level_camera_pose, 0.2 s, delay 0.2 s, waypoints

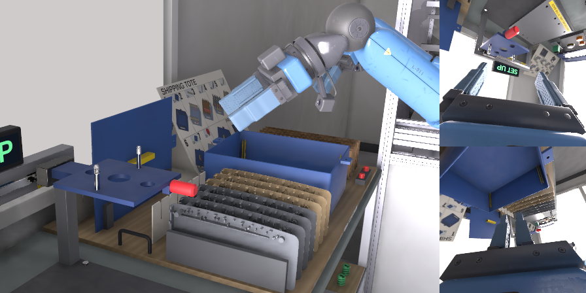R 278 239 1328, -48 75 -46, 69 0 -72, 16. L 29 186 787, -79 60 -12, 14 0 -99, 94. Base. Camera 549, 1 30 95, 100 -3 0
R570560582452575454569500428016 L507547447421560488514500401094 B500500500

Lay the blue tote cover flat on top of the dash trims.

R569560582452575454569500427016 L507547447421561489514500401094 B521532423
